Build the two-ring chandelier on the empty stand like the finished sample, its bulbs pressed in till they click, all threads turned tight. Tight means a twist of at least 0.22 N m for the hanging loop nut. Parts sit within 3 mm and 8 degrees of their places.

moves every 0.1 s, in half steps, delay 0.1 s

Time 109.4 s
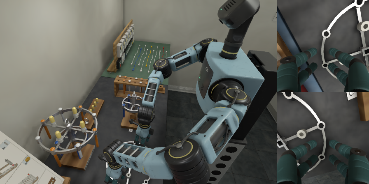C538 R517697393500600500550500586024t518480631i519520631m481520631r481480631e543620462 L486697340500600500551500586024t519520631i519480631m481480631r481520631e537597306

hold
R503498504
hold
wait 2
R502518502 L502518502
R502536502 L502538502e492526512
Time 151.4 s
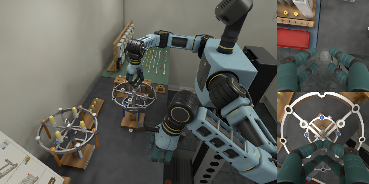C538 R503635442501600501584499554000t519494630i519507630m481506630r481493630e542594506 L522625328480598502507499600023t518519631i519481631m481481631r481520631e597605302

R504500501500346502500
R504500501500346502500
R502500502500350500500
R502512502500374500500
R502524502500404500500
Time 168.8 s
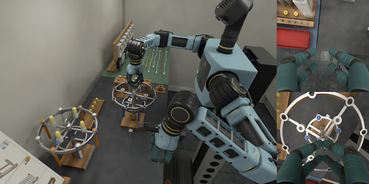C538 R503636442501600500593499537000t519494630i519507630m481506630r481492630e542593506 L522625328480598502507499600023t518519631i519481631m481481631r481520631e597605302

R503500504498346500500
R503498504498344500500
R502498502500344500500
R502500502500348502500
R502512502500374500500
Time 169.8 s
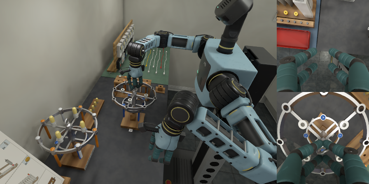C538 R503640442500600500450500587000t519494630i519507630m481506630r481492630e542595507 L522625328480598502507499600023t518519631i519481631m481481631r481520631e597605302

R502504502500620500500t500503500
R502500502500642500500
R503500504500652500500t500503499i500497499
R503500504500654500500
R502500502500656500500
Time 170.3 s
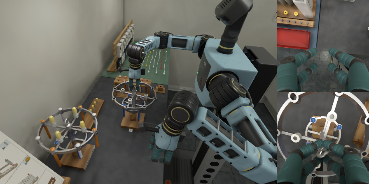C538 R503642442500600500515500599000t519494631i519507630m481506630r481493630e542596507 L522625328480598502507499600023t518519631i519481631m481481631r481520631e597605302

R504500501500656500500
R504500501500656500500t500502499
R502500502502654500500
R502500502500654500500
R502500502500654500500
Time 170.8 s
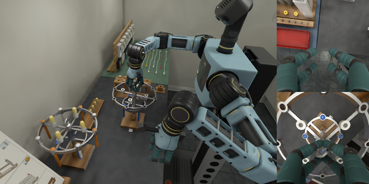C538 R503642442500600500593500537000t519494631i519507630m481506630r481493630e542597507 L522625328480598502507499600023t518519631i519481631m481481631r481520631e597605302

R502500502500656500500
R502498502500656500500e499514494
R502498502500656500500
R504500501500648500500t500502499
R502500502500610500500i500498499
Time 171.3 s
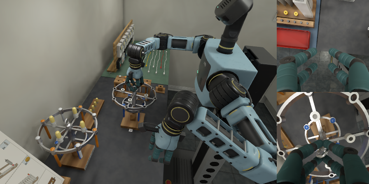C538 R503642442500600500579500439000t519494631i519507630m481506630r481493630e542598507 L522625328480598502507499600023t518519631i519481631m481481631r481520631e597605302

hold
hold
hold
hold
hold
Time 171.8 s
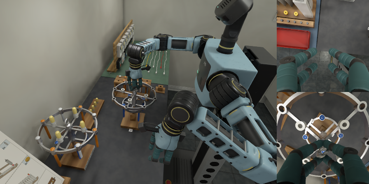C538 R503642442500600500542500409000t519494631i519507630m481506630r481493630e542599507 L522625328480598502507499600023t518519631i519481631m481481631r481520631e597605302

R504476501500484500500t500502499
R504458501500464500500e498466500
R502456502500424500500e498454502
R502470502500390500500
R502486502500364500500
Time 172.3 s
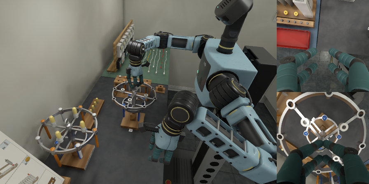C538 R503637442500600500562500421000t519494630i519507630m481506630r481492630e542596507 L522625328480598502507499600023t518519631i519481631m481481631r481520631e597605302

R502494502500352500500
R502498502500346500500
R502500502500346500500
R502500502500344500500
R502498502500344500500
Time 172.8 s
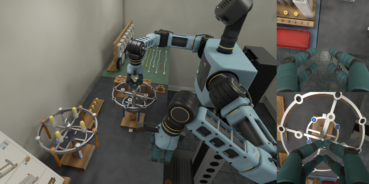C538 R503636442500600500600500508000t519494630i519507630m481506630r481492630e542593507 L522625328480598502507499600023t518519631i519481631m481481631r481520631e597605302

R502498502498344500500
R502498502498346500500
R502500502498346500500
R502500502500346500500
R504498501500344502500
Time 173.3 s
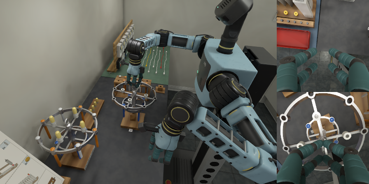C538 R503636442500600500543500590000t519494630i519507630m481506630r481492630e542593507 L522625328480598502507499600023t518519631i519481631m481481631r481520631e597605302

R504500501500350502500
R503512504500374500500
R503524504500404500500
R503532504500428500500
R502534502500448500500
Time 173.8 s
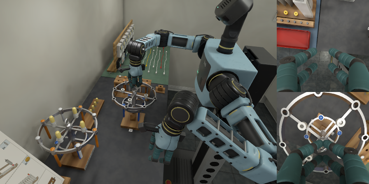C538 R503638442500600501459499591000t519494630i519507630m481506630r481492630e542593507 L522625328480598502507499600023t518519631i519481631m481481631r481520631e597605302

R502524502498492500500i500497499
R502514502498542500500
R502504502500580500500
R502500502500594500500
R502500502500574500500
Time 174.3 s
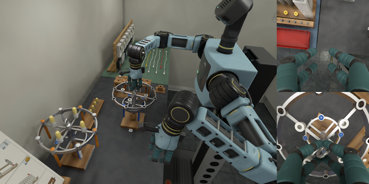C538 R503642442500600500468500595000t519494630i519507630m481506630r481493630e542595508 L522625328480598502507499600023t518519631i519481631m481481631r481520631e597605302

hold
hold
hold
Rr500502499
hold
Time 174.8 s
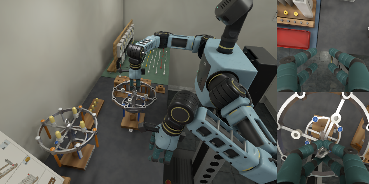C538 R503642442500600500493500600000t519494630i519507630m481506630r481493630e542595507 L522625328480598502507499600023t518519631i519481631m481481631r481520631e597605302

R502500502500508500500
R502500502500544500500
R502500502500586500500
R502500502500620500500
R504498501500630500500i500498499m500497499
R504498501500600500500
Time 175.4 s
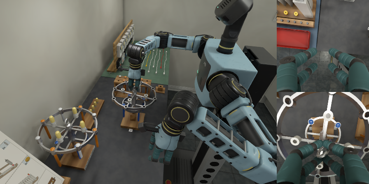C538 R503642442500600500527500596000t519493630i519506630m481506630r481493630e542595507 L522625328480598502507499600023t518519631i519481631m481481631r481520631e597605302

R504500501500560500500
Rm500497498r500501499
hold
Rt500502499i500501500
hold
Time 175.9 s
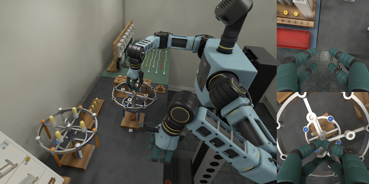C538 R503642442500600500565500576000t519492631i519504629m481507631r481494629e542596507 L522625328480598502507499600023t518519631i519481631m481481631r481520631e597605302

R502500502500506500500r500499500
R502500502500530500500
R502500502500556500500
R504500501500578500500t500502499i500502500
R504500501500584500500m500497498
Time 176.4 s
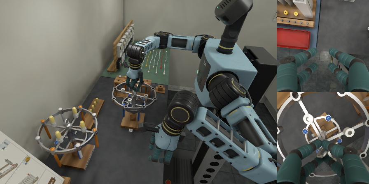C538 R503642442500600500576499565000t519492631i519504629m481507630r481495628e542596507 L522625328480598502507499600023t518519631i519481631m481481631r481520631e597605302

R505500503500564500500
Rr500497501
R504500501500518500500t500502499
Ri500503501m500496499
hold
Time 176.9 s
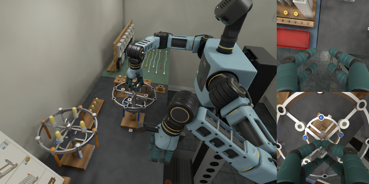C538 R503642442500600500593500537000t519491631i519503628m481508630r481496627e542596507 L522625328481598502507499600023t518519631i519481631m481481631r481520631e597605302

hold
R504498501500468502500
R504494501500434502500t500502499i500504501
R504472501500420500500
R503448508500428500500r500498501
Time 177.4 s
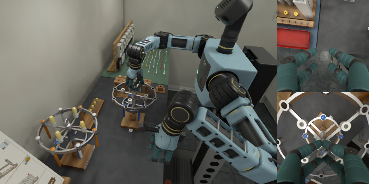C538 R503642442500600500584500554000t519492630i519506629m481508630r481494628e542596507 L522625328480598502507499600023t518519631i519481631m481481631r481520631e597605302

R508434531505444503500t500495501i500506501m500503500r500495501
R511432563508454509500t500485502i500515502m500514501r500486502e518462546
R517444598511458514500t500480501i500520502m500520501r500481502e536454577
R522458624513458518500m500517501
R524480638514456520500t500493500i500508500m500510500r500491500
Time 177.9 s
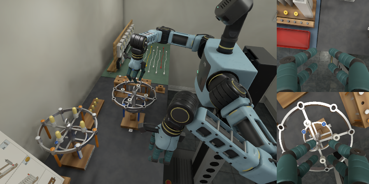C538 R504630451495600503559500581029t519476631i519522631m481520631r481479631e544590513 L522625328481598502507499600023t518519631i519481631m481481631r481520631e597605302

R525502644512454520500t500499500m500503500r500497500
R525530642512454520500t500501500
R525552640510454521500i500499500r500501500
R526572634510456521500t500501500m500499500
R525584628508458521500t500501500
